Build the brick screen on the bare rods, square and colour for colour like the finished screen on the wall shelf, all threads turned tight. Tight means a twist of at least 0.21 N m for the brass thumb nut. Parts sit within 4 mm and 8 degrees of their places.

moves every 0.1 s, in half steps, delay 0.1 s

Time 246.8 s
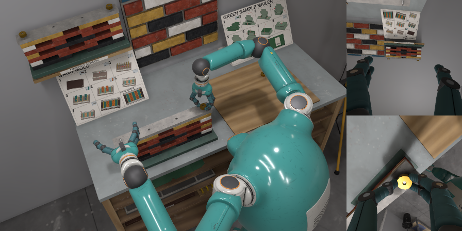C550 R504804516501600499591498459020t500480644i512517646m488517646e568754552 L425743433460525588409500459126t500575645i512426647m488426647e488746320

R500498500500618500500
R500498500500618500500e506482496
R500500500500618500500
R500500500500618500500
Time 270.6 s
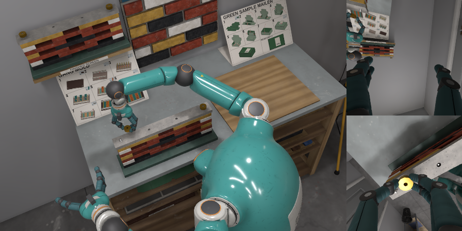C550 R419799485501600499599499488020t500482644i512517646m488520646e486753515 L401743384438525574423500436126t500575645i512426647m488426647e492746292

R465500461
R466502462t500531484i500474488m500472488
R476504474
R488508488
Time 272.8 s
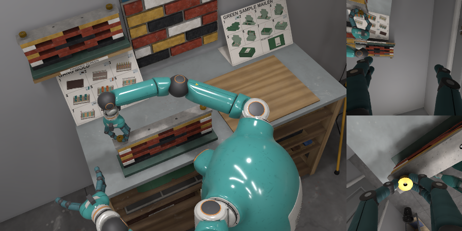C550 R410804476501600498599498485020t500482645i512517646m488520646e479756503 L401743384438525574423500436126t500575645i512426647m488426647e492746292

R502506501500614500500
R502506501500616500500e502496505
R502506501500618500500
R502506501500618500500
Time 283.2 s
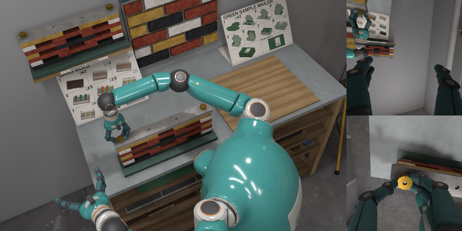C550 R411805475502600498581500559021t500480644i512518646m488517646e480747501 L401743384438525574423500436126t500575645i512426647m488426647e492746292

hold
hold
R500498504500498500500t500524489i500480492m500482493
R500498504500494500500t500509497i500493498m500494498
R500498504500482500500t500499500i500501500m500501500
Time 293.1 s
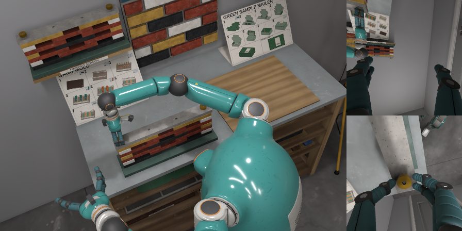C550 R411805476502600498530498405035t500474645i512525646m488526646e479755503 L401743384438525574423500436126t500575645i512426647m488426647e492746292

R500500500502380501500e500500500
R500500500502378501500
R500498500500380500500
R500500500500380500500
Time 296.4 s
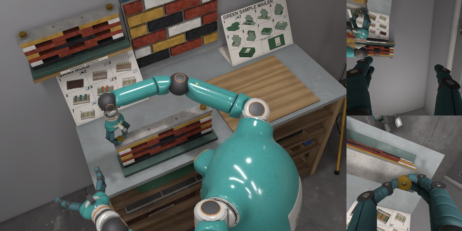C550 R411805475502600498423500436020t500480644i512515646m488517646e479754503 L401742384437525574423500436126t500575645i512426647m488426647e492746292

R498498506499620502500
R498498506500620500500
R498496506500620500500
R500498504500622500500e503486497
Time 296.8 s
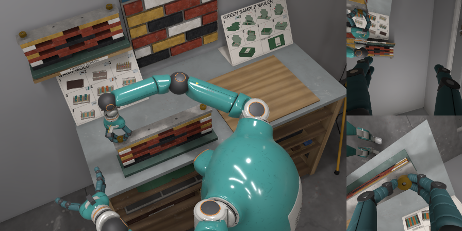C550 R411805475502600498402502519020t500479644i512515646m488517646e479752503 L401743384438525574423500436126t500575645i512426647m488426647e492746292

R500498504500622500500
R500496504500620500500
R500496504500620500500
R500498504500620500500e503486497
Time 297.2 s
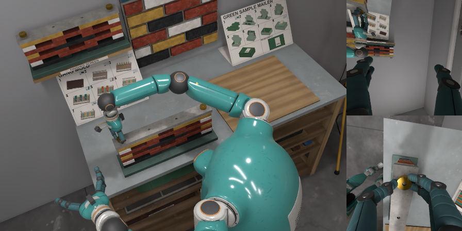C550 R411805475502600498453502588020t500479644i512515646m488517646e480751502 L401743384438525574423500436126t500575645i512426647m488426647e492746292

R501498503500622500500
R501496503500622500500
R501496503500622500500e506488496
R501496503499612502500
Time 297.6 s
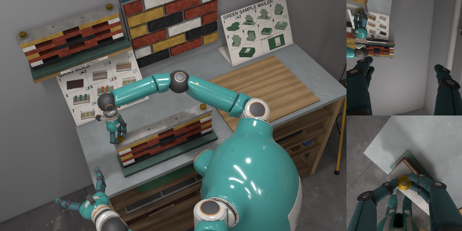C550 R411805476502600499540500592020t500479644i512515646m488517646e480749501 L401743384438525574423500436126t500575645i512426647m488426647e492746292

R502496501499570502500
R502496501500526500500
hold
hold
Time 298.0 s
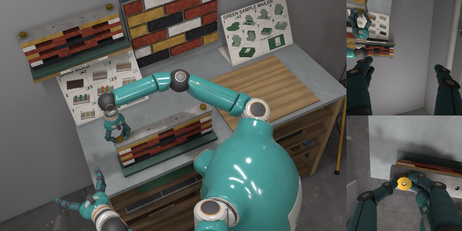C550 R411805476502600499581499559020t500479644i512515646m488517646e481747501 L401743384438525574423500436126t500575645i512426647m488426647e492746292

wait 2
Rt500516494i500488495m500486495
R500496500499496502500t500499500i500499500m500499500
R500498500499484502500t500499500i500501500m500501500
R500498500500464500500t500498500i500502500m500502500
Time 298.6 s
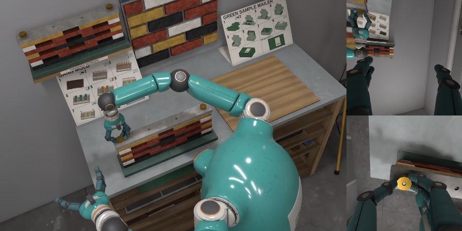C550 R411805476501600499579500561023t500477644i512516646m488518647e481747501 L401743384438525574423500436126t500575645i512426647m488426647e492746292

R500498500501430498500t500498500i500503500m500503500e499502497
R500500500501398498500t500497500i500503500m500503500
R500502500500382500500m500503499
R500502500500378500500t500498499m500502499
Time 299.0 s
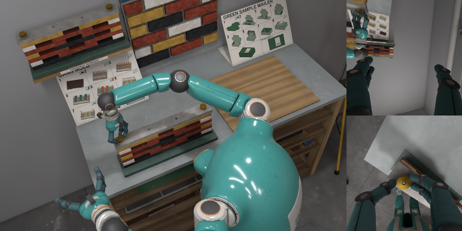C550 R411805476502600499533501594029t500474645i512519646m488522647e480748501 L401743384438525574423500436126t500575645i512426647m488426647e492746292

R500500500500380500500t500499500i500505500m500503500e499506502
R501500498500380500500t500501500i500505500m500503500
R500500500502380501500t500501501i500505500
R500502500502380501500t500500501
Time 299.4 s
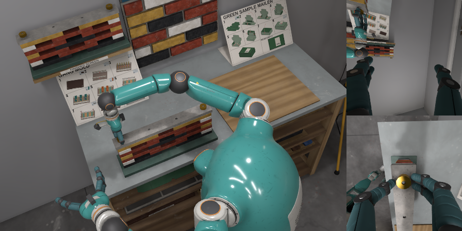C550 R411805476502600498447502585033t500474644i512523646m488525646e480750502 L401743384438525574423500436126t500575645i512426647m488426647e492746292

R500500500500380500500e499504502
R500500500500380500500
R500498500500380500500
R500500500501380498500
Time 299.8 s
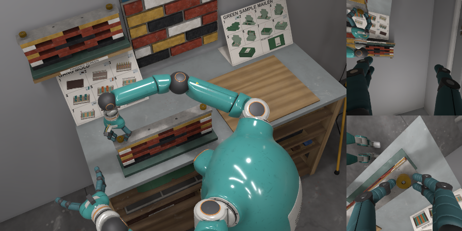C550 R411805476501600498401501512035t500473645i512525646m488525646e480752503 L401743384438525574423500436126t500575645i512426647m488426647e492746292

R500500500502380501500e498504499
R500500500502380501500
R500498500500380500500
R501502498501380498500e497506501
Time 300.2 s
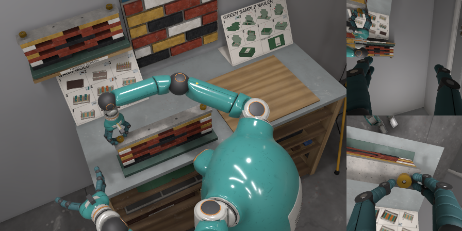C550 R411805476501600499428500431035t500473645i512525646m488525646e479753503 L401742384438525574423500436126t500575645i512426647m488426647e492746292

R500500500500378500500
R500500500500378500500
R500498500500380500500e501502498
R500500500502380501500
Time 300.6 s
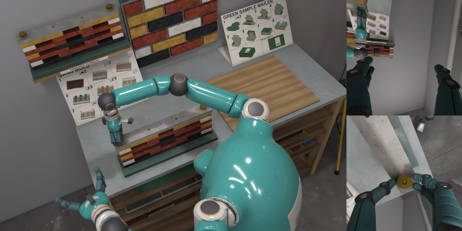C550 R411805476502600498509498400035t500473645i512525646m488525646e479755504 L401743384438525574423500436126t500575645i512426647m488426647e492746292

R500498500502380501500
R500504500501378498500
R500500500500380500500e498502499
R500500500500380500500
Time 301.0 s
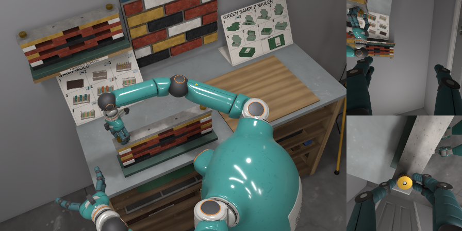C550 R411805476502600498583497444035t500473645i512525646m488525646e479757503 L401743384438525574423500436126t500575645i512426647m488426647e492746292

R500498500502380501500
R500502500500388500500
R500500500500428500500
Re502494501
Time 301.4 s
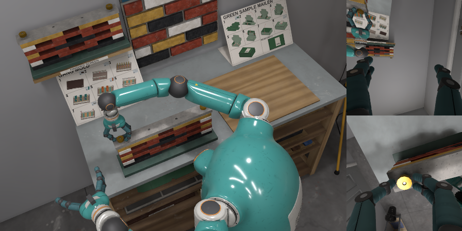C550 R411805476502600498597499523035t500473645i512525646m488525646e479758503 L401743384438525574423500436126t500575645i512426647m488426647e492746292

hold
R500498500500500500500
R500500500
hold
Rt500504500i500496500m500496500
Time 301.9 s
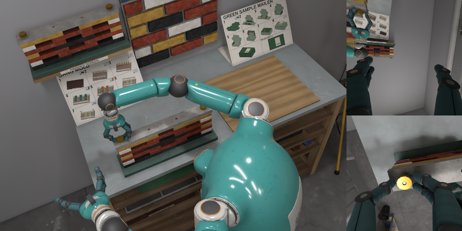C550 R411805476502600498596499528035t500473645i512525646m488525646e479757503 L401743384438525574423500436126t500575645i512426647m488426647e492746292

hold
R500500500500502500500t500504500i500495500m500496500
R500500500500504500500t500504500i500495500m500496500
R500500500500504500500t500499500i500495500m500496500
R500500500500506500500t500499500i500495500m500496500
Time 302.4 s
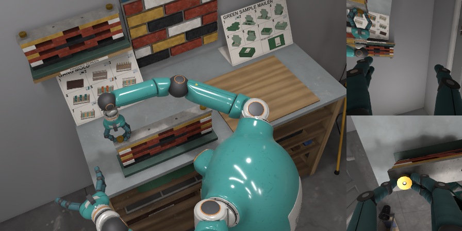C550 R411805476502600498596499527027t500477645i512521646m488521646e479757503 L401743384438525574423500436126t500575645i512426647m488426647e492746292

R500500500500510500500i500499500m500501500
R500500500500516500500t500514496i500492497m500491497
R500502500500528500500t500526490i500483493m500482493
R500500500500564500500t500525490i500482493m500481493
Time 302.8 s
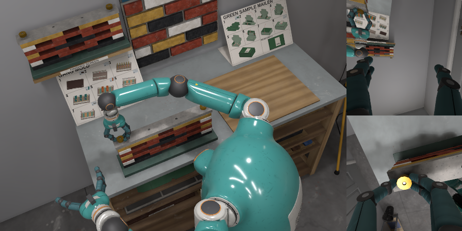C550 R411805476502600498598499519024t500477645i512518646m488520646e479757503 L401743384438525574423500436126t500575645i512426647m488426647e492746292

R500500500500600500500t500524489i500482492m500480492
R501500498500616500500t500524489i500481492m500479492e502492501
R501500498500618500500
R501500498500620500500t500526487i500480491m500477491
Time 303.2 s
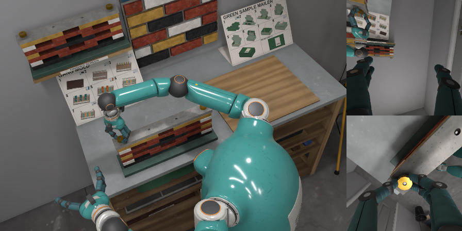C550 R411805476502600499590498457021t500480645i512516646m488519646e479756503 L401743384438525574423500436126t500575645i512426647m488426647e492746292

R498500499499620502500t500528486i500478491m500476490e503492499
R498500499499620502500t500531483i500476489m500474488
R498500499500620500500t500531483m500473488
R496500498500620500500
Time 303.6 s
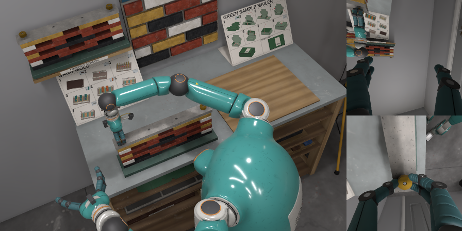C550 R411805476501600499525498403020t500480645i512516646m488519646e479755503 L401742384437524574423499436126t500575645i512426647m488426647e492746292

R496498500500620500500e501490498
R496498500499620502500
R497498501499620502500
R497498503499620502500e503488499
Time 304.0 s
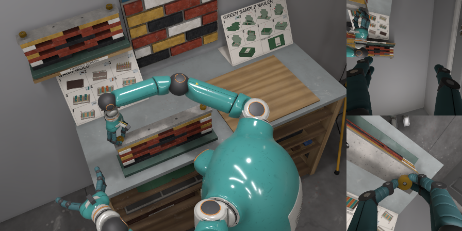C550 R411805476502600498441500419020t500480645i512516646m488519646e479754503 L401743384438525574423500436126t500575645i512426647m488426647e492746292

R497498503500620500500
R497498503500622500500
R496498505500618500500
R498498506500602500500
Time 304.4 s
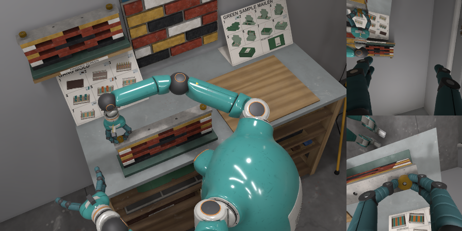C550 R411805475502600498400502495020t500480645i512516646m488519646e479753503 L401743384437525574424500436126t500575645i512426647m488426647e492746292

R498498506500586500500e503488499
R498498506500580500500
R498498506502576501500
R499498506502556501500
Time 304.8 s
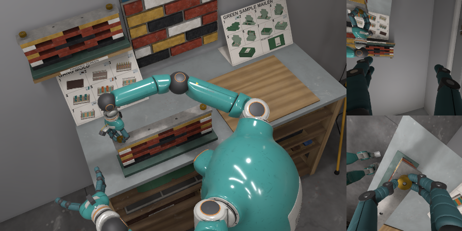C550 R411805475502600498419503558020t500480645i512516646m488519646e480751503 L401743384438525574423500436126t500575645i512426647m488426647e492746292

R499498506500538500500
R499498506500530500500
R500498504500528500500
R500498504500526500500
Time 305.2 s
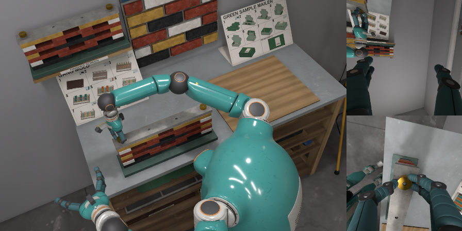C550 R411805475502600498442503581020t500480645i512515646m488519646e480751502 L401743384438525574423500436126t500575645i512426647m488426647e492746292

R502498505500526500500
R500500500500496500500
hold
hold
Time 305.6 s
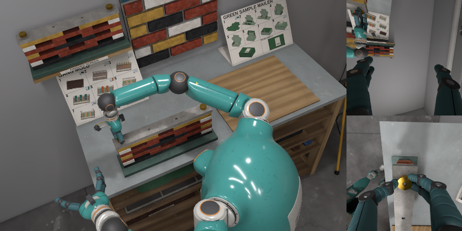C550 R411805475502600498450502587020t500481645i512515646m488519646e480751502 L401743384438525574423500436126t500575645i512426647m488426647e492746292

R502500501500500500500
hold
Rt500523489i500484493m500480492
Rt500507498i500495499m500494499
Rt500499500i500501500m500501500
Rt500498500i500502500m500502500
R500496500t500497500i500503500m500503500
R500474500t500496500i500505500m500504500
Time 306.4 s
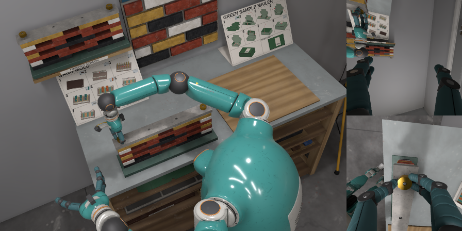C550 R411805475501600498447502585024t500478645i512517646m488521647e480751502 L401743384438525574423500436126t500575645i512426647m488426647e492746292

R506450501t500486500i500517500m500512500
R526430500t500485500i500519500m500515500
R550426500i500515500
R576448500t500494500e547454557
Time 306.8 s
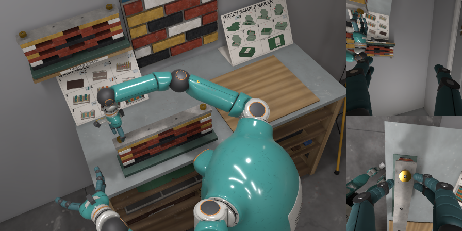C550 R413796475502600498447502585047t500467645i512530647m488531647e481747503 L401743384438525574423500436126t500575645i512426647m488426647e492746292

R597478498e558464573
R609490499e563474577
R616492498e567478572
R619492497
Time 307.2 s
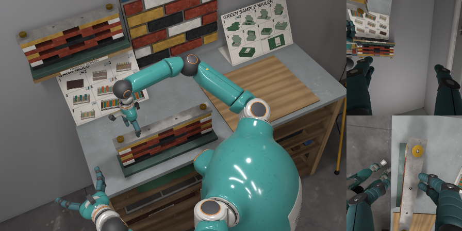C550 R432788475501600499447501585059t500461645i512538646m488538647e493739517 L401743384438525574423500436126t500575645i512426647m488426647e492746292

R621488498
R618492499
R610492497
R588494499
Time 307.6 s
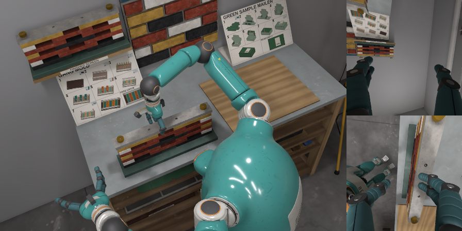C550 R458786475500600499447501585059t500461645i512538646m488538646e508735530 L401743384438525574423500436126t500575645i512426647m488426647e492746292

R562496498
R534498497
R512498498
hold
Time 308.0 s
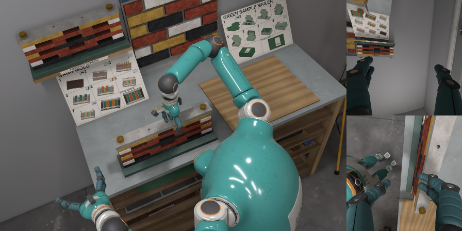C550 R472785475500600499447501585059t500461645i512538646m488538646e516734535 L401743384438525574423500436126t500575645i512426647m488426647e492746292

hold
hold
hold
hold
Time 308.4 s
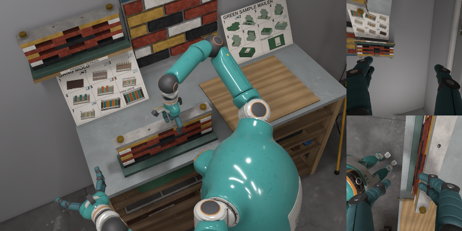C550 R472784475501600499447501585059t500461645i512538646m488538646e516734535 L401743384438525574423500436126t500575645i512426647m488426647e492746292

hold
hold
hold
hold
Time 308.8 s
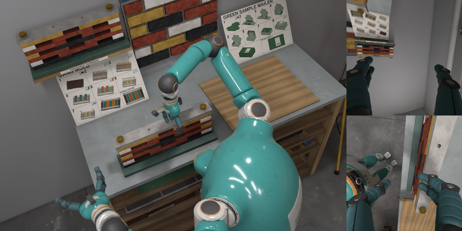C550 R472784475501600499447501585059t500461645i512538646m488538646e516734535 L401743384438525574423500436126t500575645i512426647m488426647e492746292

hold
hold
hold
hold
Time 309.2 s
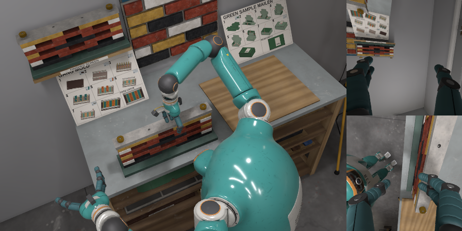C550 R472784475501600499447501585059t500461645i512538646m488538646e516734535 L401743384438525574423500436126t500575645i512426647m488426647e492746292

done
